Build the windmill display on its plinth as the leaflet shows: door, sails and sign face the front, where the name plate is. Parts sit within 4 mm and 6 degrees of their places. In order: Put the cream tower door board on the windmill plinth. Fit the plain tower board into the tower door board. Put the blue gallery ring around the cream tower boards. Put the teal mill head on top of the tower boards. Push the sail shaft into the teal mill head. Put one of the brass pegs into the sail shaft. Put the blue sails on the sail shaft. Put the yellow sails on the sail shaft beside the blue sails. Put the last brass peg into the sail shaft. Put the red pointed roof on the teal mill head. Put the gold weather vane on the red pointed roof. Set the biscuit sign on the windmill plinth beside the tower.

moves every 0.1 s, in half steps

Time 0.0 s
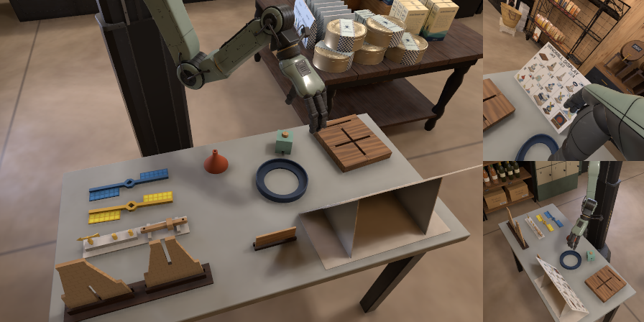C547 R547651438502600500557499418115t519487648i527625649m505626650r484626645e464648488

hold
Rm500498500
Ri497500500m500477498r500488501
Ri495500500m501448482r500451492
Ri493500499m502437455r502431465
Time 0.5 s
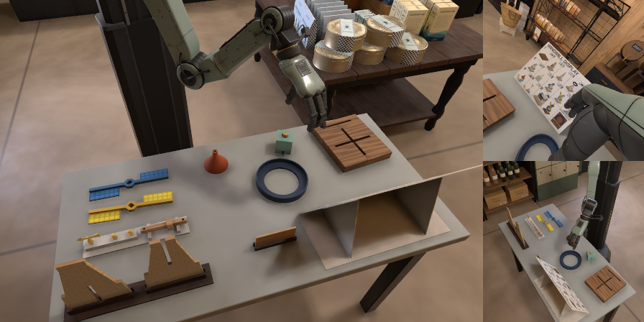C547 R547651438502600500557499418111t519487648i525625649m505609649r484617646e464648488

Rm502456451r503443438
Rm502482466r504475447
Rm501496487
Rm500499493r500500492
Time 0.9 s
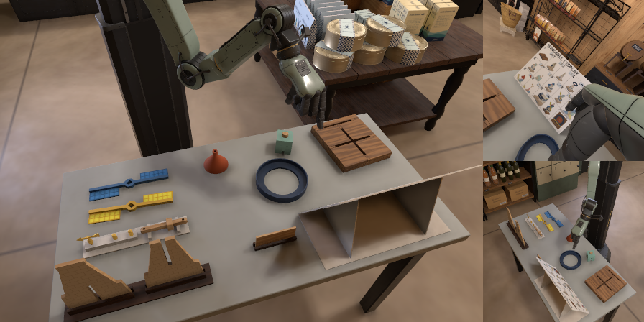C547 R547651438502600500557499418081t520487647i520621650m508553596r487548584e464648488

Ri500501500m500500495
R489500488497496501500t500503501i500497500m500500496
R473498471496488501500t500507501i500493500
R457498451493482502500t500510501i500491500
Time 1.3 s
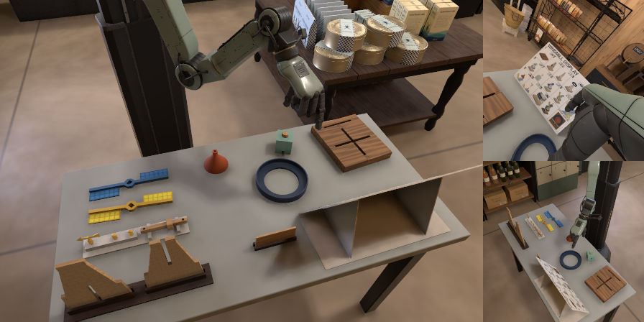C547 R544651435501600498561497420075t520490648i520616650m508553590r487548580e462649487

R440496437489478503500t500510500i500491500
R432496429484474504500t500510500i500495500
R430496428482474505500t500510500i500495500
R430496430482474505500t500505500i500495500
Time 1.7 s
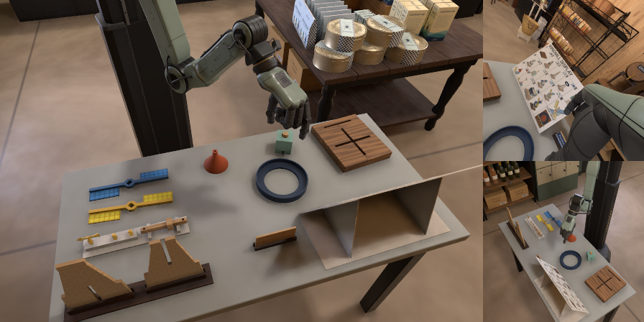C547 R530650419500599487575492434057t520504649i520608650m508553590r487548580e453650485

R430496428484472505500t500504500
R430498428483470507500t500503500i500496500
R428500428483470507500t500511500i500490500m500500497r500500497
R428500428486470506500t499500500i499500500m500499500r499500500
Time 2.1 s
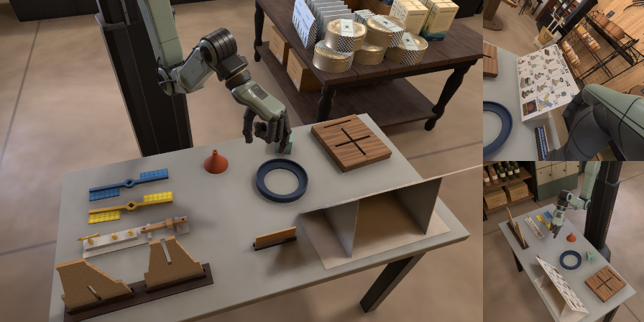C547 R514649403500597475588488455047t520510649i520600650m508553589r487548579e447651481

R430498428487470507500t500498500m500500501r500500501
R431498426491470508500i500505500
R429498426493470508500
R427498425494472506500
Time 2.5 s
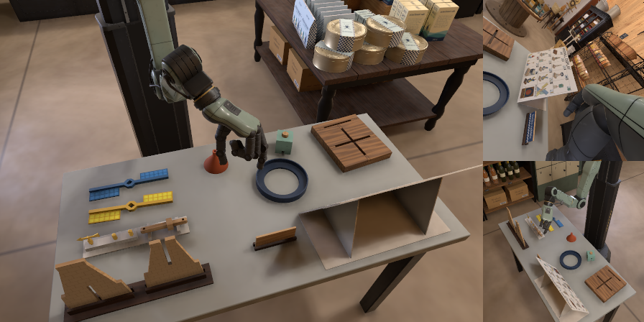C547 R499649386503595468597490478050t520509649i519603650m508553590r487548580e444648471

R429498426496474507500
R429498426498474508500
R429498424498476506500
R429496424498478506500
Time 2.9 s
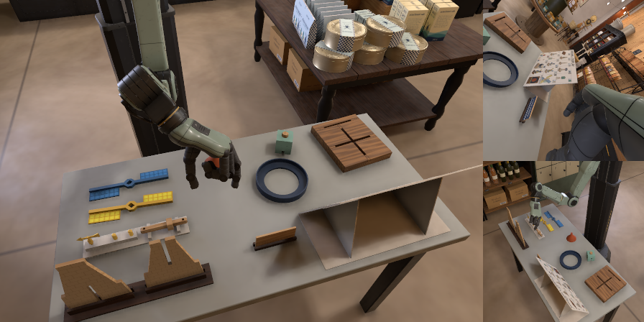C547 R483648369506594466600493498050t520509649i520603650m508553590r487548580e439642455

R429496426498478506500
R429496426498478506500
R431498426500480506500
R434498429500480506500
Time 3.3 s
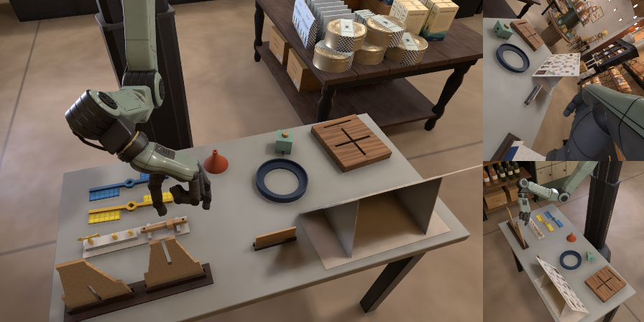C547 R467648352508594467599497516050t520509649i520603650m508553590r487548580e433632438

R440500436499482504500
R458506453499486504500
R476516476497492503500
R490518491
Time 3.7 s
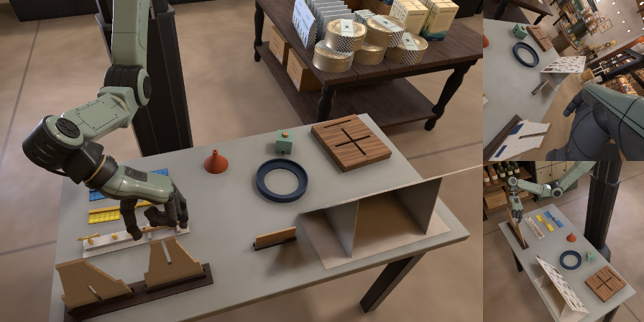C547 R458650341510594468596499527050t520508649i520603650m508553590r487548580e429622428

R498514499
R502510501500500500500
R500508500
hold
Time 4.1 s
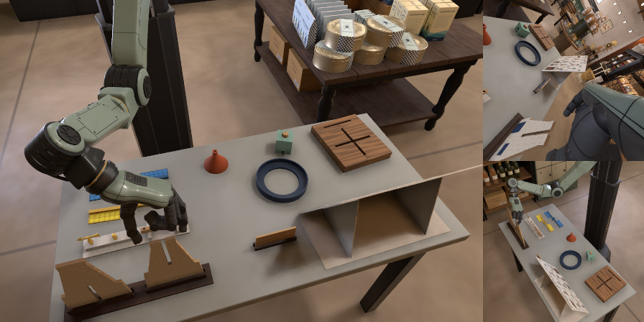C547 R457652341510594467596500527050t520508649i520603650m508553590r487548580e428623429

R500502500
hold
hold
R500502500
R500518500
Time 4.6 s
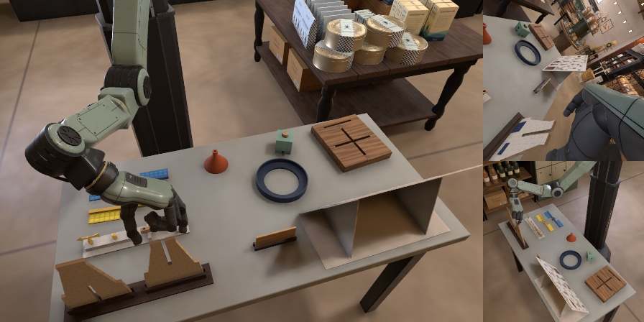C547 R457653341510594467596500527050t520508649i520603650m508553590r487548580e428623429

R497536501499500502500
R497540501
R500534500
R500518500
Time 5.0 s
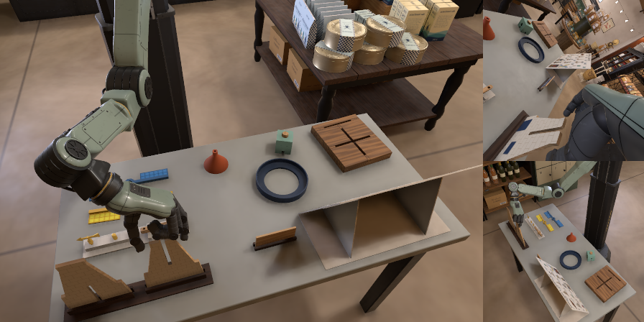C547 R457661341509594467596500527050t520508649i520603650m508553590r487548580e429625430

hold
R500500500
hold
Rt500502500i500499500
R500498500t500505500i500495500
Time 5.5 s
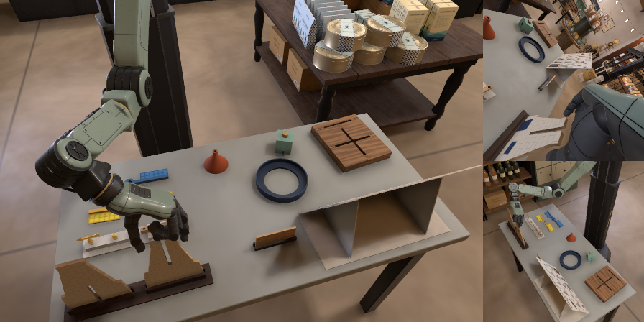C547 R457661341509594467596500527050t520509649i520603650m508553590r487548580e429625431

Rt500505500
Rt500504500i500496500
Rt500504500i500495500
Rt500504500i500495500
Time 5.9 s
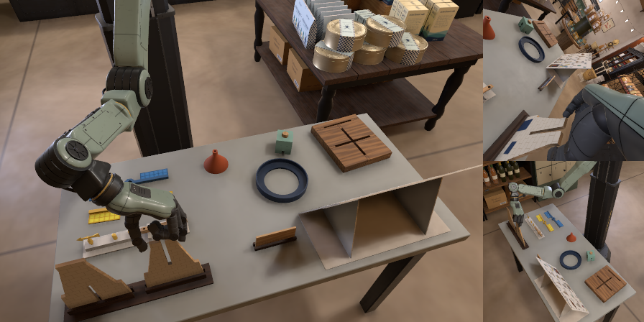C547 R457661341509594467596500527041t520514649i520597650m508553590r487548580e429625431

Rt500504500i500495500
Rt500504500i500495500
Rt500504500i500495500
Rt500504500i500499500
Ri500496499
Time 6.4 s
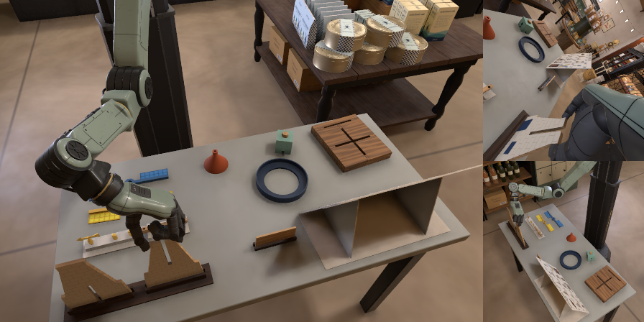C547 R457661341509594467596500527034t520519649i520592650m508553590r487548580e429625431

Rt500510498i501488498m500500497r500500497
Rt501518497i502480497m500499496r500500496
Rt501520496i502480496m500500496
R500498500t502522496i503479496m500500496r500500496
R500486500m500500496
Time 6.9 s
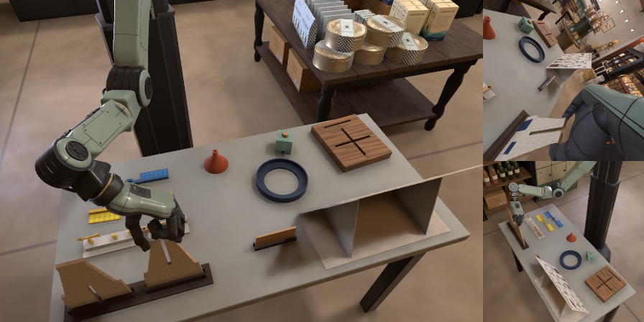C547 R457661341509594467596500527032t520520648i519589650m508552585r487548576e429625431

R500470500m500500496r500500497
R500458500m500500496r500501497
R499454502
R499458502t501521496m500500496r500501497
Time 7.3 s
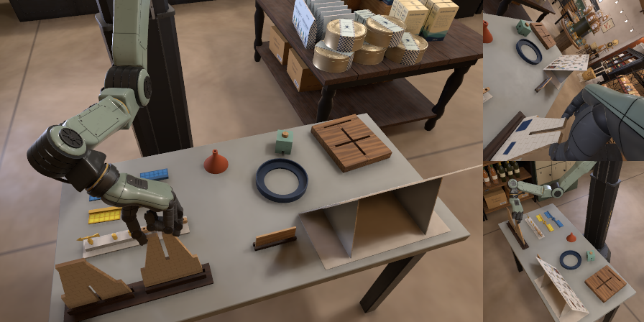C547 R457653341509594467596501527032t520521649i520590650m508553580r487549571e428623429

R500468500
R501482498m500501497r500501497
R502494501
hold
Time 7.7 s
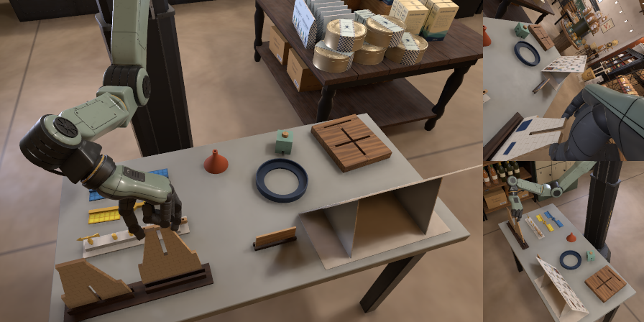C547 R457649341509594467596501527032t520521648i520590650m508553576r487550568e428622428

Rm500501500r499501499
hold
R505500506
R511500512
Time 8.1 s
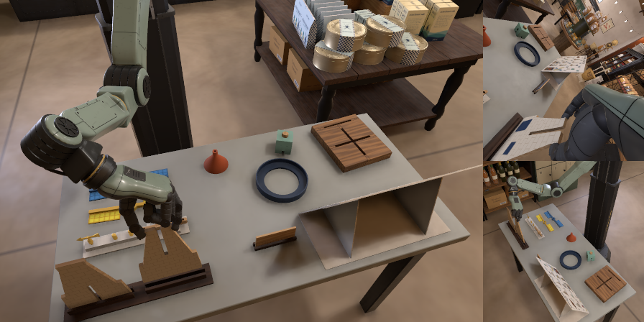C547 R457649342509594467596500527032t520521648i520590650m508554576r486551567e429622428

R525498522
R540496533500498500500
R556496549
R568496559
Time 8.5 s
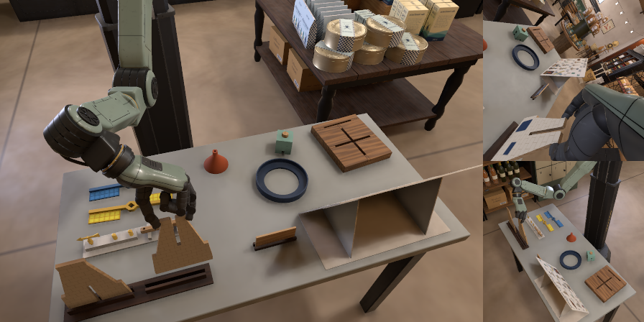C547 R466648349509594467596501528032t520521648i520590650m508554576r486551567e433627433

R574496565500498500500
R577496568
R579496568502498501500
R581496569502498501500
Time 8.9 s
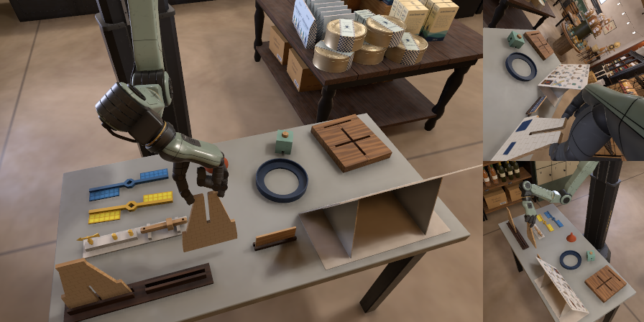C547 R480648362509594467596501528032t520521648i520590650m508554576r486551567e440635443

R581496569500496500500
R579496570
R579496570
R581496569
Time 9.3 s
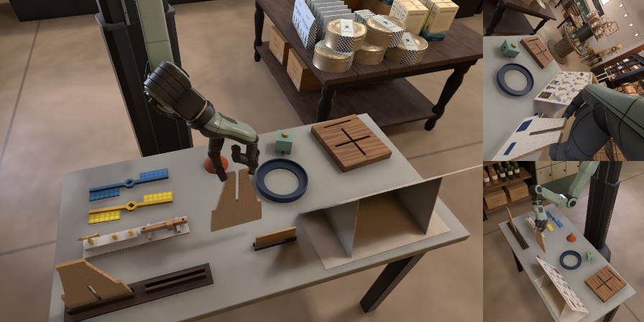C547 R501647380509594466595502530032t520521648i520590650m508554576r486551567e448640452

R579498568502498501500
R579498570
R579498568501498498500
R581498569
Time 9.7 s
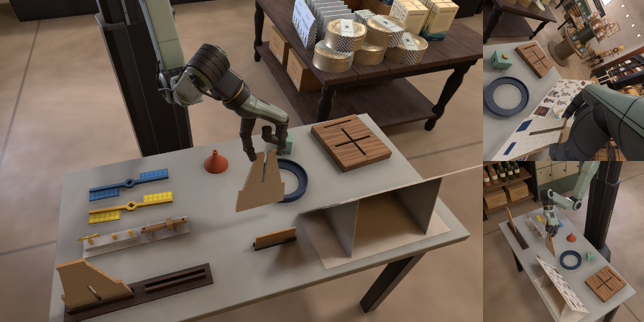C547 R518646395508594467595502531032t520521648i520590650m508554576r486551567e454642460

R579498570500498500500
R579498570500496500500
R581498569
R581498569
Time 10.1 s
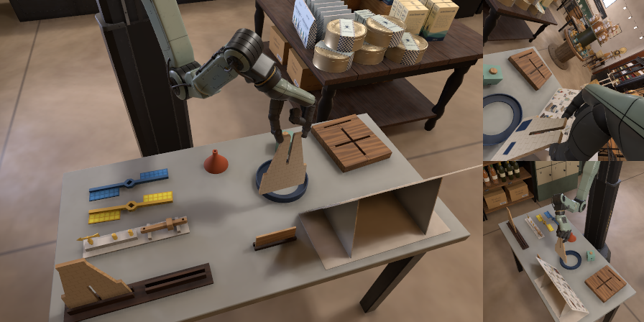C547 R536646411508594467595503532032t520521648i520590650m508554576r486551567e462643467

R579496568
R579494568
R579496568500498500500
R579496570
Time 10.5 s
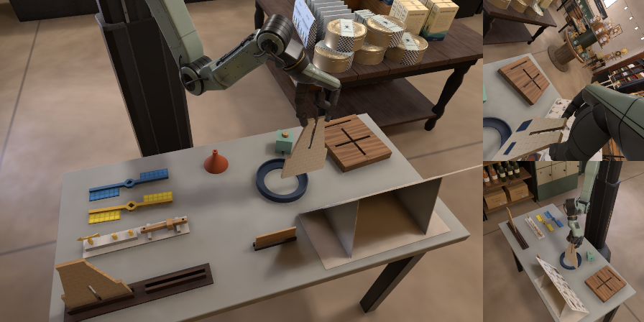C547 R554646426508594467594504533032t520521648i520590650m508554576r486551567e470642473

R579494568501498498500
R579494568
R577494568499498497500
R579492568
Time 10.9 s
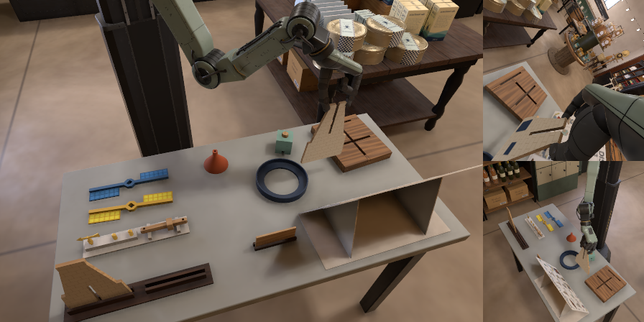C547 R570645440508594467594504533032t520521648i520590650m508554576r486551567e479640478

R579494570500498500500
R581494571
R579494568501498498500
R578496566501498498500
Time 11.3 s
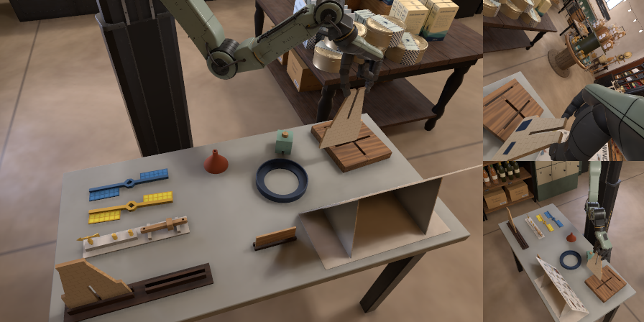C547 R590644458508594467594504534032t520521648i520590650m508554576r486551567e490634484

R572500560
R561504552501498498500
R545516539
R530526526
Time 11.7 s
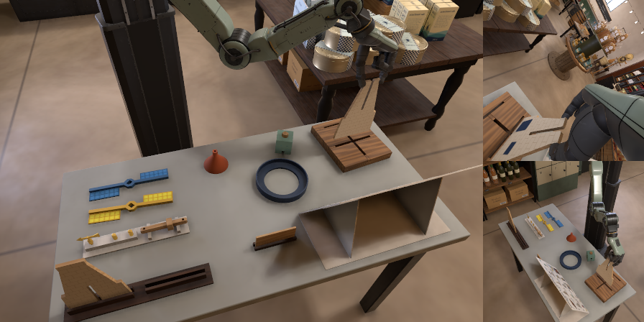C547 R603645470508594467594504535032t520521648i520590650m508554576r486551567e498629489

R515530511
R508528502
R500522500500498500500
R498512499
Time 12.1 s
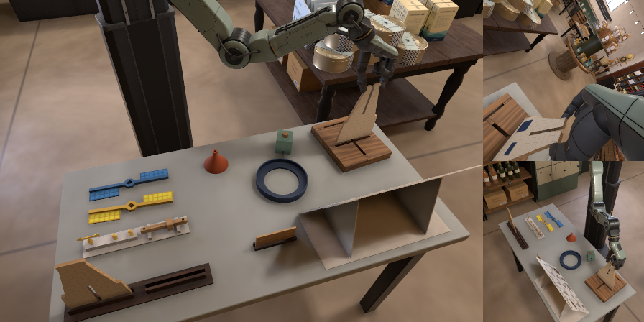C547 R606651471508594467593504535032t520521648i520590650m508554576r486551567e497630490

hold
hold
hold
R500500500
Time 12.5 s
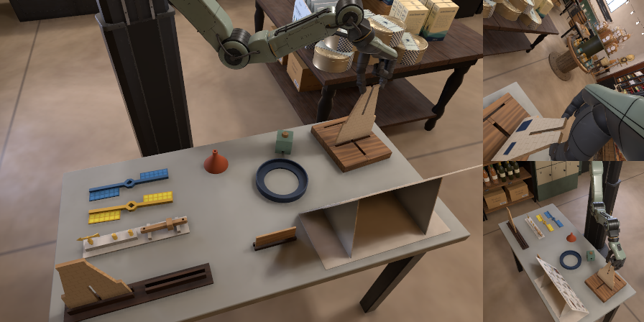C547 R606652471509594467593504536032t520521648i520590650m508554576r486551567e497630490

hold
R501500498
hold
R501500496
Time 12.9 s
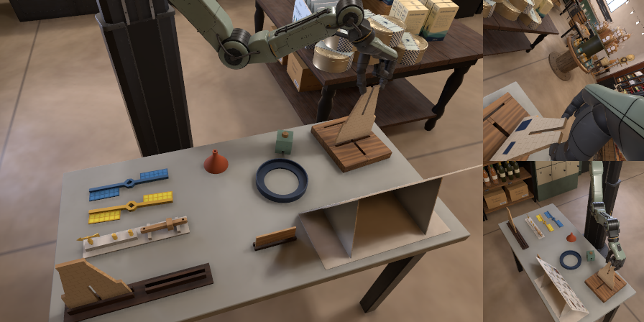C547 R606652471509594467593504536032t520521648i520590650m508554576r486551567e497630490

R504500495
R504500495
hold
hold
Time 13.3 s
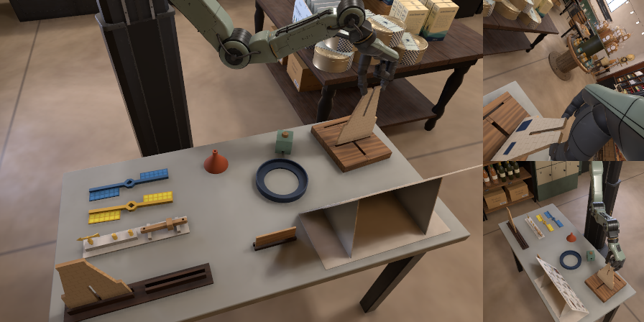C547 R607653470508594467593504536032t520521648i520590650m508554576r486551567e498630489

hold
hold
hold
hold
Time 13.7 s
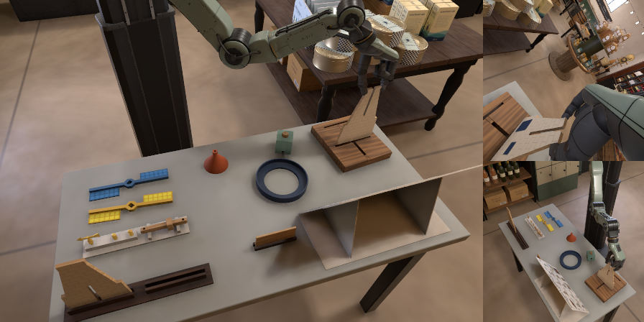C547 R607653470509594467593504536032t520521648i520590650m508554576r486551567e498630489

Rt502521497
R497502501
R497504501
R499504502
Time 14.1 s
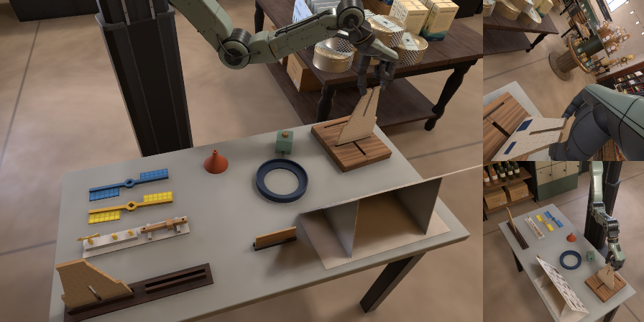C547 R606653470509594467593504536032t520520649i520589650m508554576r486551567e497630489

R500506500
R500506500
R500504500
hold
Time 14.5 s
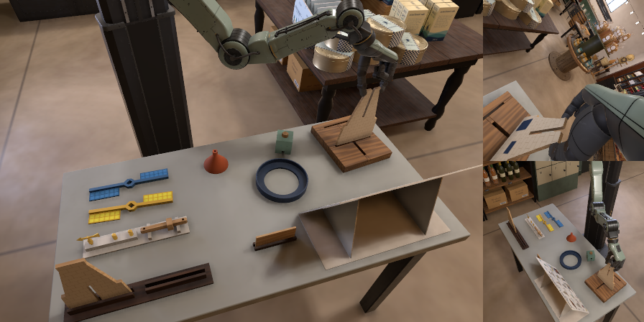C547 R606654470509594467593504536033t520520649i520589650m508554576r486551567e497630489

R500504500
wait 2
R500500500
R500494500
R500492500
R500490500
